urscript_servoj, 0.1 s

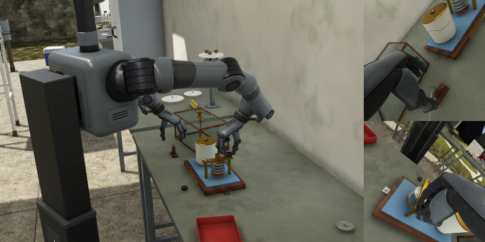R joints 81 35 -122 50 -27 79 35, 536 -139 130, 0 0 -100, -88 48 0, 17, tips 17 27 124, 25 61 125, 6 59 125, -13 42 57. L joints 32 65 -58 102 75 -34 -16, 550 225 92, 0 -1 -100, -62 78 -1, 68, tips 17 -4 124, 27 -89 125, 6 -89 125, -16 -88 121. Torso joints 832. Base. Camera -630 -1216 837, 61 71 -34, 74 -67 -6
servoj([1.4149, 0.6142, -2.1352, 0.8786, -0.4651, 1.3817, 0.6130]) # right
rq_move(211) # right
set_thumb([0.017, 0.027, 0.124]) # right
set_index([0.025, 0.061, 0.125]) # right
set_middle([0.006, 0.059, 0.125]) # right
set_ring([-0.013, 0.042, 0.057]) # right
servoj([0.5554, 1.1406, -1.0095, 1.7727, 1.3176, -0.5882, -0.2835]) # left
rq_move(74) # left
set_thumb([0.017, -0.004, 0.124]) # left
set_index([0.027, -0.089, 0.125]) # left
set_middle([0.006, -0.089, 0.125]) # left
set_ring([-0.016, -0.088, 0.121]) # left
set_torso([0.832])
set_base([0.000, 0.000, 0.0000])

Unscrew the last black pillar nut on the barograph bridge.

servoj([1.4481, 0.4759, -2.1831, 0.7530, -0.6252, 1.5543, 0.2765]) # right
rq_move(250) # right
set_thumb([0.018, 0.046, 0.118]) # right
set_index([0.024, 0.050, 0.122]) # right
set_middle([0.006, 0.049, 0.121]) # right
set_ring([-0.013, 0.043, 0.056]) # right
servoj([0.5554, 1.1396, -1.0102, 1.7738, 1.3150, -0.5890, -0.2805]) # left
rq_move(75) # left
set_ring([-0.016, -0.089, 0.121]) # left
set_base([0.000, 0.000, -0.0005])
